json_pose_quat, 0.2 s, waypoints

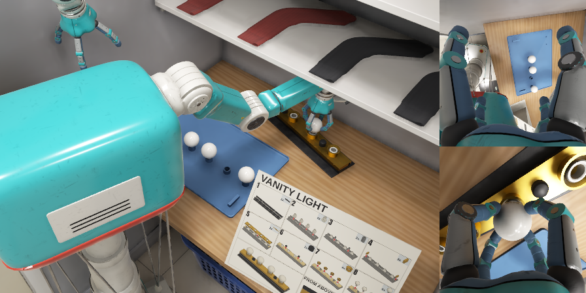R 69 -782 91, 1 4 -100, -29 95 4, 44, tips 0 -29 123, 29 0 123, 0 29 123, -29 0 123. L 272 -140 510, 32 -19 -93, 78 -50 37, 126, tips 0 73 123, 73 0 123, 0 -73 123, -73 0 123. Base. Camera -698 70 1157, 58 -36 -73, -51 -86 2
{"right": {"position": [0.069, -0.782, 0.091], "rotation": [0.007, -0.149, 0.989, 0.019], "gripper": 0.044, "thumb": [0.000, -0.029, 0.123], "index": [0.029, 0.000, 0.123], "middle": [0.000, 0.029, 0.123], "ring": [-0.029, 0.000, 0.123]}, "left": {"position": [0.272, -0.140, 0.510], "rotation": [0.162, 0.861, 0.472, 0.098], "gripper": 0.126, "thumb": [0.000, 0.073, 0.123], "index": [0.073, 0.000, 0.123], "middle": [0.000, -0.073, 0.123], "ring": [-0.073, 0.000, 0.123]}, "base": [0.000, 0.000, 0.000]}

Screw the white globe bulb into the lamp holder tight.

{"right": {"position": [0.070, -0.781, 0.090], "rotation": [0.008, -0.153, 0.988, 0.023], "gripper": 0.029, "thumb": [0.000, -0.024, 0.121], "index": [0.020, 0.000, 0.120], "middle": [0.000, 0.021, 0.120], "ring": [-0.022, 0.000, 0.120]}, "left": {"rotation": [0.161, 0.861, 0.472, 0.097]}}
